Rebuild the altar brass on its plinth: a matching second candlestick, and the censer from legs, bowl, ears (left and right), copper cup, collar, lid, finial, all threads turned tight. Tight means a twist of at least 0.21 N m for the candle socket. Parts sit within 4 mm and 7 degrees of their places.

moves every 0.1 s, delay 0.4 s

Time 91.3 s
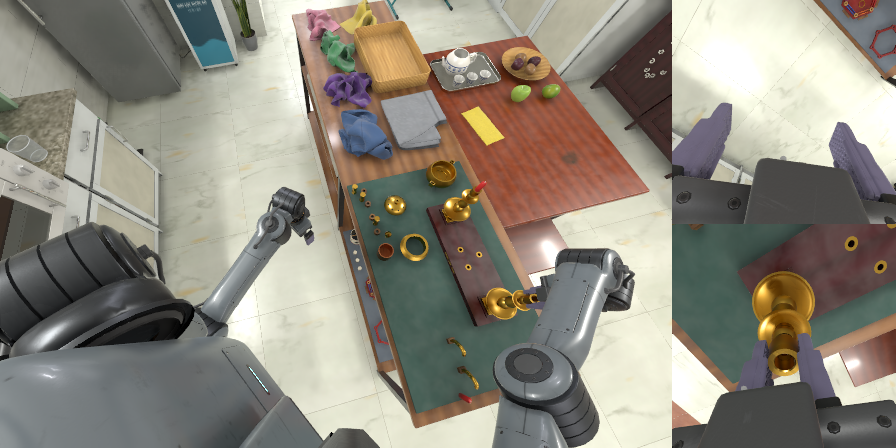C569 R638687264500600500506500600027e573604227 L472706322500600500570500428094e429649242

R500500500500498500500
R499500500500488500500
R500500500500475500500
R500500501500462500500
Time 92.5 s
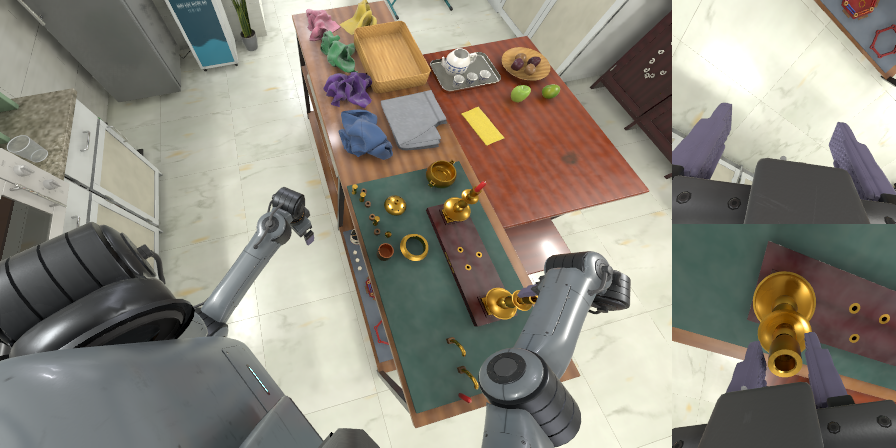C569 R638688264501600499424501565039e571610224 L472706322500600500570500428094e429649242

R500500500500450500500
R500500500501450500500
R500500499500451500500
R500501500500451500500
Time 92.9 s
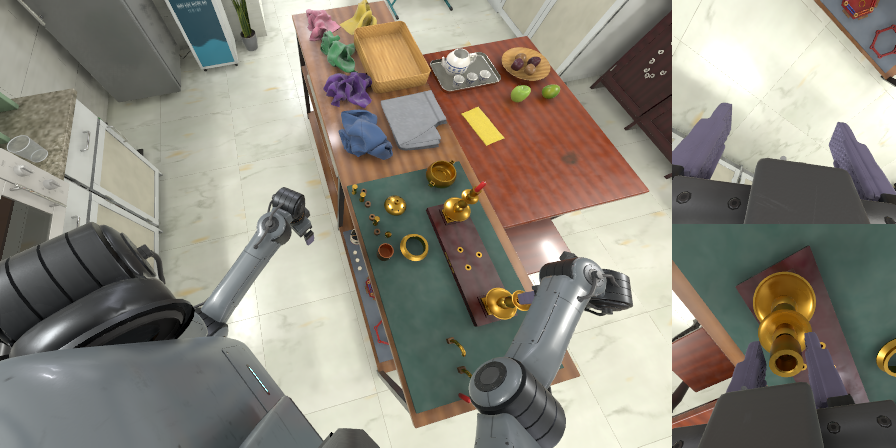C569 R638688264500600500400500495039e569616220 L472706322500600500570500428094e429649242

R501500500501451500500
R500500500501451500500
R499500500500451500500
R500500500500451500500
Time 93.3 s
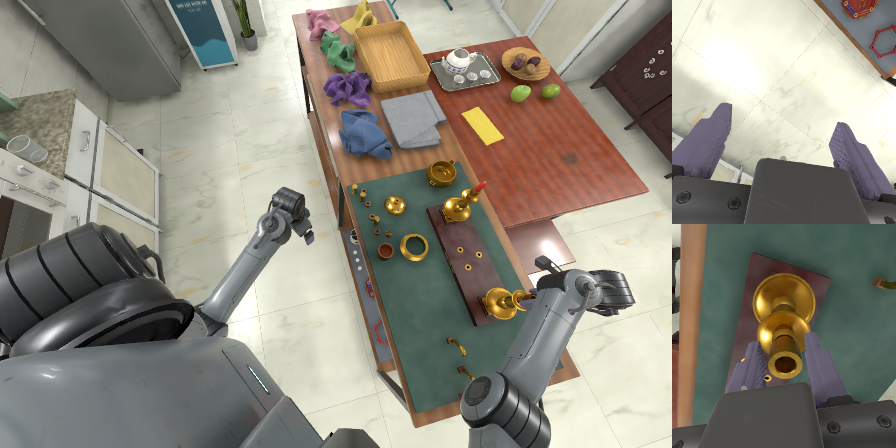C569 R638688264500600500432500427039e568623214 L472706322500600500570500428094e429649242

R501500500500451500500
R501500500500451500500
R500500500500451501500
R500500499500450501500
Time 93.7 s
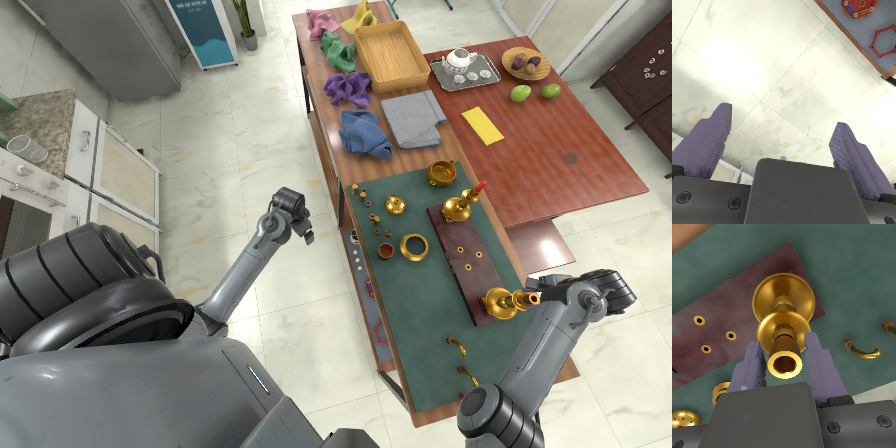C569 R638688264500600500501500400039e568627209 L472706322500600500570500428094e429649242

R500500500500450500500
R500500500501451500500
R500500500501451500500
R500500500500451500500
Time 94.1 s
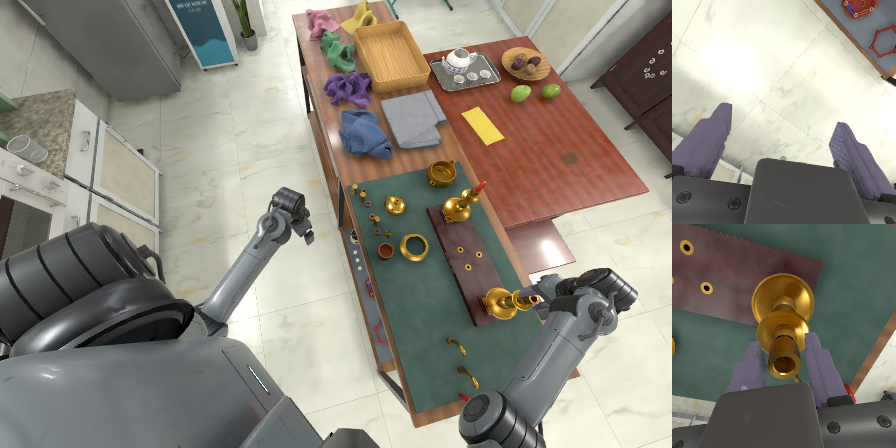C569 R638688264500600500570500429039e569628206 L472706322500600500570500428094e429649242

R501500500500451500500
R501500500500451500500
R500500500500451500500
R500499501500451501500
